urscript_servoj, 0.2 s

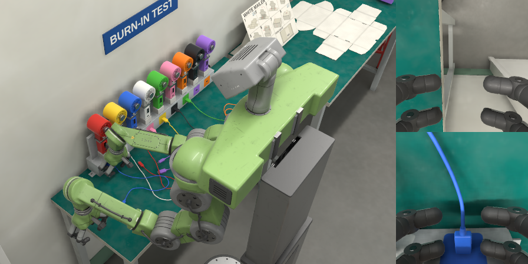R joints -26 36 2 56 143 99 87, 622 38 26, 23 -1 -97, 1 100 -1, 35, tips 18 -26 131, 18 26 130, -18 26 130, -18 -26 130. L joints 22 -17 55 78 115 155 2, 428 339 109, 0 0 -100, 0 100 0, 38, tips 18 27 131, 18 -27 131, -18 -27 130, -18 27 130. Torso joints 749. Base. Camera -353 795 1531, 40 -55 -73, -79 -61 3
servoj([-0.4594, 0.6253, 0.0378, 0.9719, 2.4995, 1.7197, 1.5157]) # right
rq_move(184) # right
set_thumb([0.018, -0.026, 0.131]) # right
set_index([0.018, 0.026, 0.130]) # right
set_middle([-0.018, 0.026, 0.130]) # right
set_ring([-0.018, -0.026, 0.130]) # right
servoj([0.3889, -0.3012, 0.9514, 1.3662, 1.9994, 2.6969, 0.0359]) # left
rq_move(178) # left
set_thumb([0.018, 0.027, 0.131]) # left
set_index([0.018, -0.027, 0.131]) # left
set_middle([-0.018, -0.027, 0.130]) # left
set_ring([-0.018, 0.027, 0.130]) # left
set_torso([0.749])
set_base([0.000, 0.000, 0.0000])

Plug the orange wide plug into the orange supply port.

servoj([-0.4613, 0.6190, 0.0449, 0.9812, 2.4927, 1.7356, 1.5093]) # right
rq_move(176) # right
set_thumb([0.018, -0.027, 0.132]) # right
set_index([0.018, 0.028, 0.130]) # right
set_middle([-0.018, 0.028, 0.130]) # right
set_ring([-0.018, -0.028, 0.131]) # right
servoj([0.3896, -0.3028, 0.9522, 1.3673, 1.9993, 2.6973, 0.0353]) # left
rq_move(177) # left
set_thumb([0.019, 0.028, 0.131]) # left
set_middle([-0.018, -0.028, 0.130]) # left
set_ring([-0.018, 0.028, 0.130]) # left
set_base([0.000, 0.000, 0.0001])
